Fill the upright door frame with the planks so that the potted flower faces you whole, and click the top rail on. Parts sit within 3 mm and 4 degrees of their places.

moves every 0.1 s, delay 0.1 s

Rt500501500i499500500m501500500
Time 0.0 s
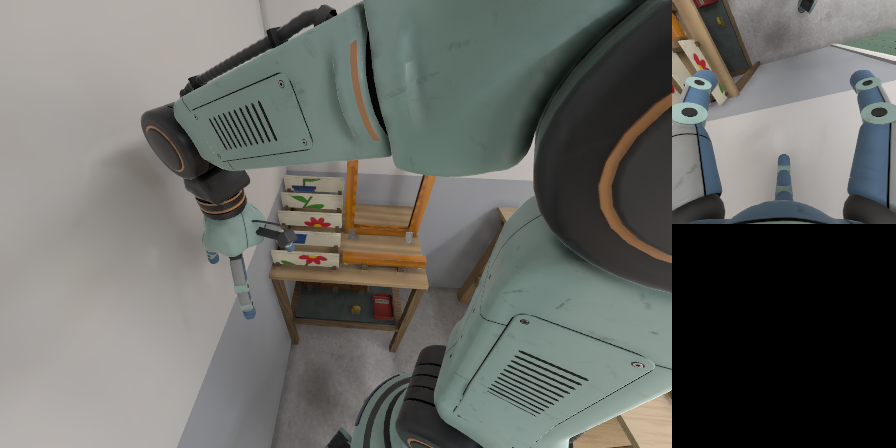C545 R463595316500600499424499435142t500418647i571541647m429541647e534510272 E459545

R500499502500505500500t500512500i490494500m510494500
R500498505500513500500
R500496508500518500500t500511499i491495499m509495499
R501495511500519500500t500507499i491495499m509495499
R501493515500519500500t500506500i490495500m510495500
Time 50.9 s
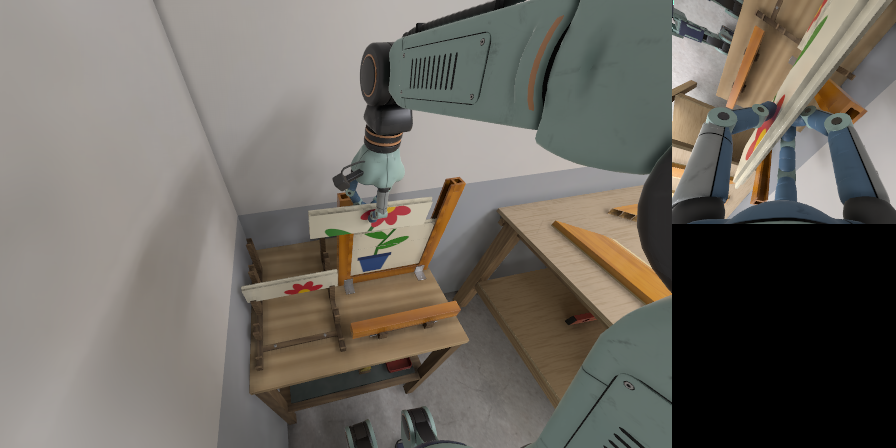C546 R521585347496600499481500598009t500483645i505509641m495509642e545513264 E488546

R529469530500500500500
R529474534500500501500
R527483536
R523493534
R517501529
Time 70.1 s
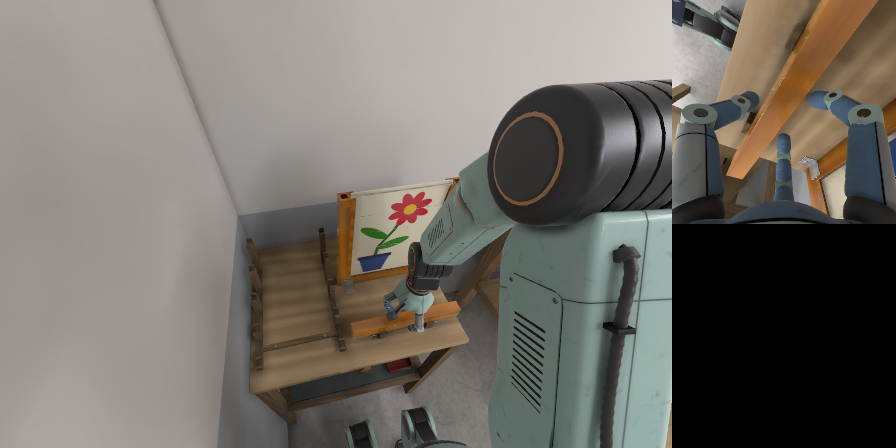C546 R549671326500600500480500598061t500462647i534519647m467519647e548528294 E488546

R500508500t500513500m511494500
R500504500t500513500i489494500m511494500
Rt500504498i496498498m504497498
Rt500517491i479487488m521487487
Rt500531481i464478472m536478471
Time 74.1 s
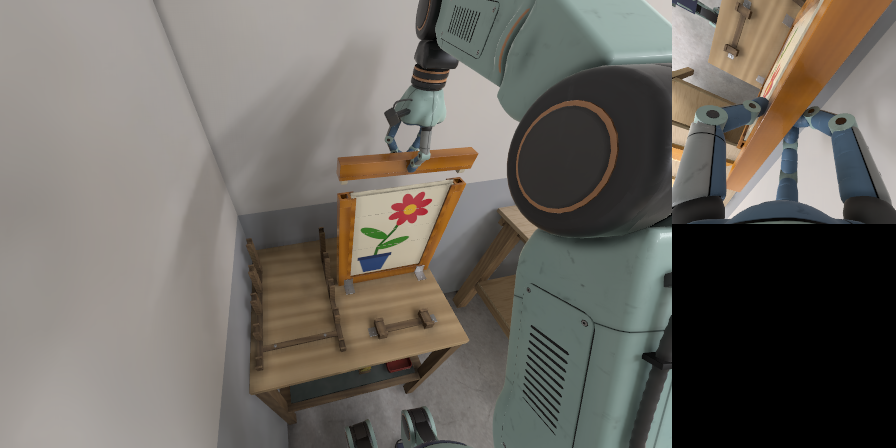C546 R540576371495600499480500598019t500474646i506512640m495512640e547523286 E488546

hold
hold
R501504498498501501500
R501508495496501501500
R501510496
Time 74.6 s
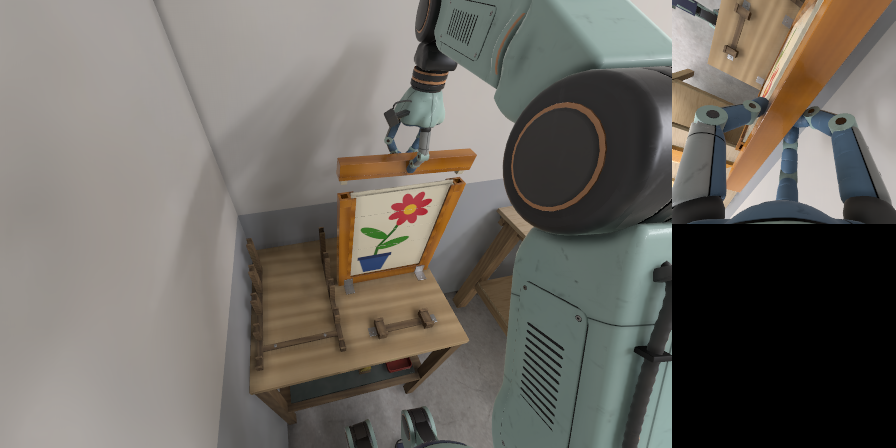C546 R540578371494600496481503598019t500474646i506512640m495512640e547523287 E488546

R501508498
R501506499
R501505500
R501504500
R502503500
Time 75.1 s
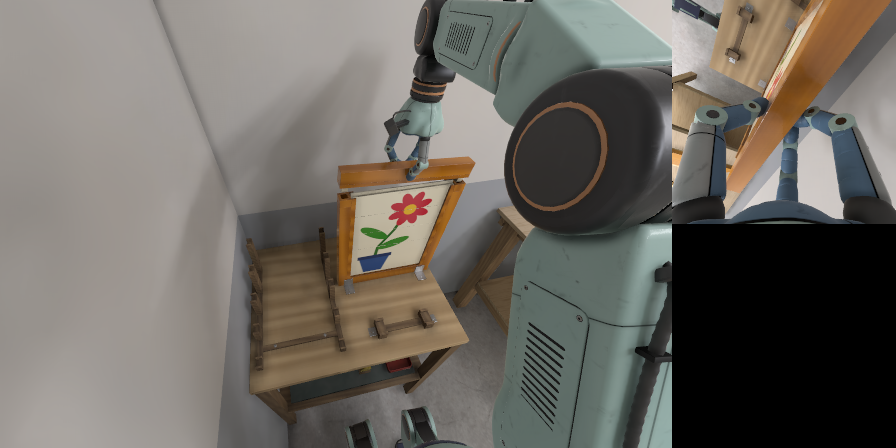C546 R540581370494600496481503598019t500474646i506512640m495512640e548523287 E488546

R501504500500500499500
R499506500500500498500
R498507500500500496500
R498506500501500496500
R498504500m523474474
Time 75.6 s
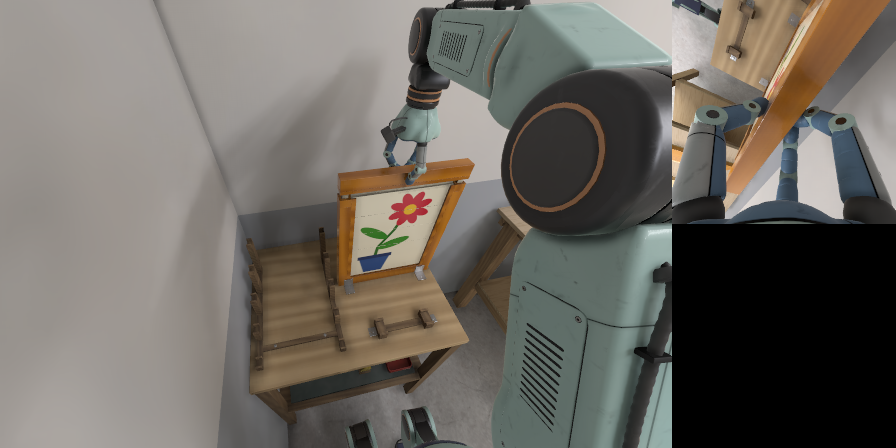C546 R540584370499600496482504598019t500474646i506512640m495512640e547523286 E488546

R499501500m524476473
Ri475477473
hold
R500501500500500499500
R499504500500500498500
R499508500500500498500
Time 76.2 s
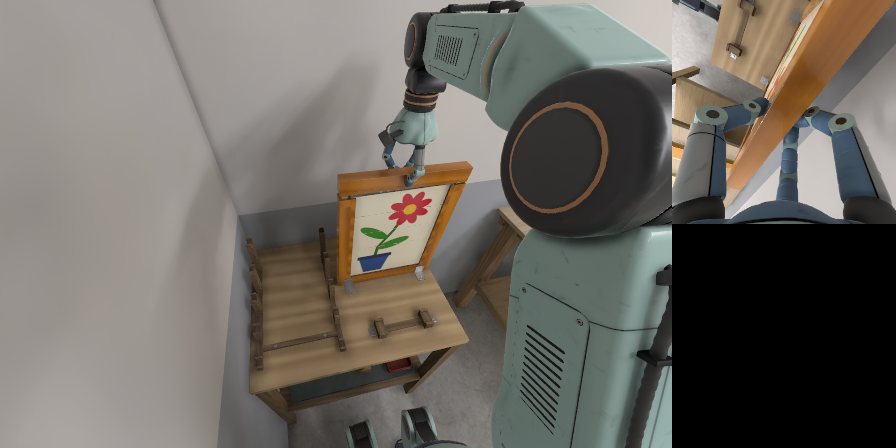C546 R540586370501600496481504598019t500474646i506512640m495512640e546523286 E488546

R500510500
R500510500
R500513500
R500516501
R499517501t500538476m524476474
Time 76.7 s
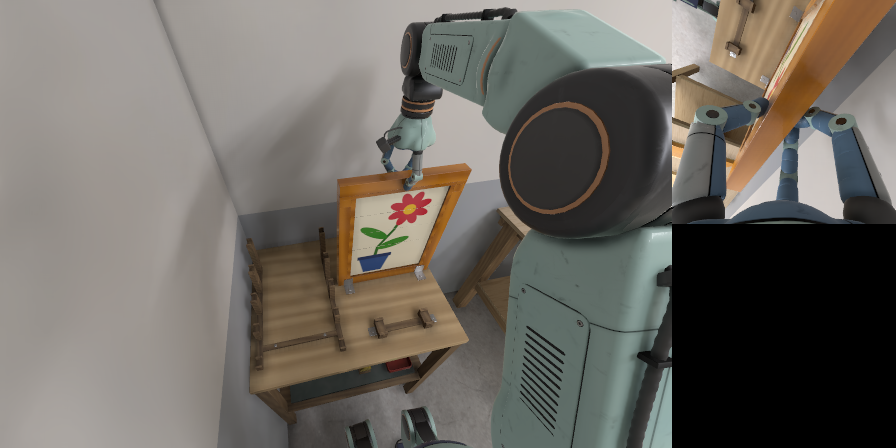C546 R540588370502600497481503598020t500474645i505513640m496513639e546523287 E488546

R499519501
R499519502
hold
hold
R499511502
R499504502
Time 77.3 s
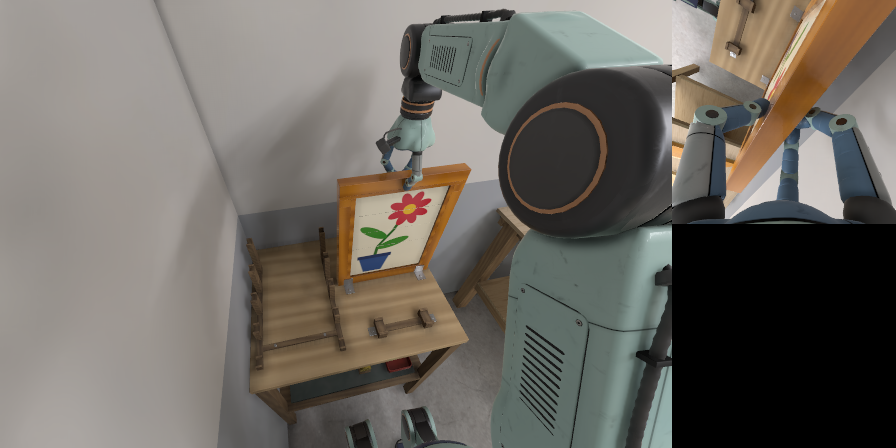C546 R540588370502600497481504598020t500475644i505513640m496514639e546523287 E488546

R499499502t500537477
R499496502501500500500
hold
R499497501
hold
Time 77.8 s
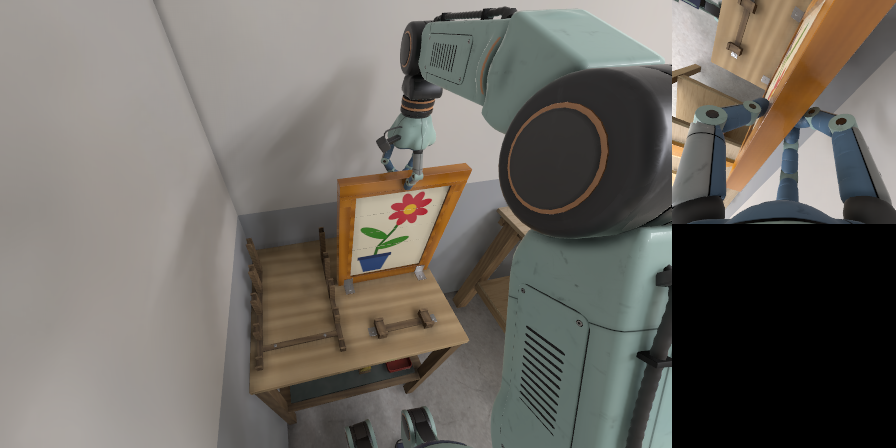C546 R540587370502600496481504598020t500475645i505513640m496513640e546523286 E488546

hold
R499499501t500521491i485487489m514487489
R500500501t500501500i499500500m501500500
Rt500498500i502501500m498501500
R499500501t500500499i500500499m500500499
R499494501t500499499i501501499m499500499
R500485500t500498499i502502500m498501500
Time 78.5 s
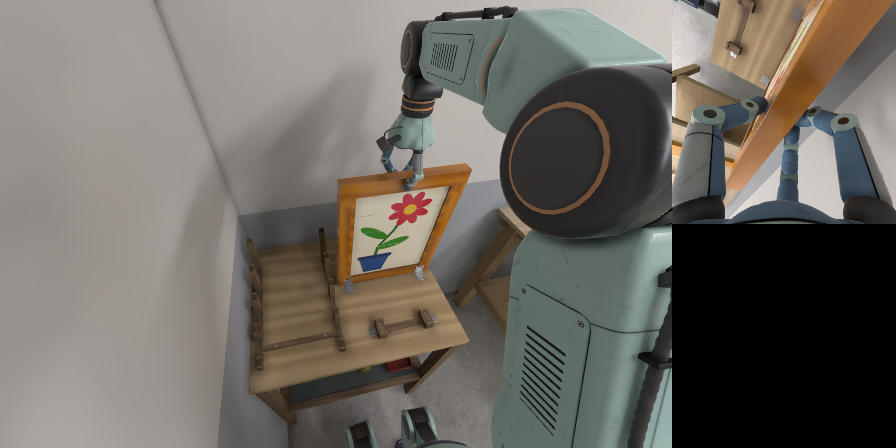C546 R540587370502600497481504598024t500471646i507514641m494514640e546523286 E488546

R500474500t500487500i518507503m482507504
R501468497t500484501i521505505m478506506
R502467491501500500500t500491501i520504504m479504505
R504469484501500501500t500500501i513501503m487501503
R505475477501500501500m493500501
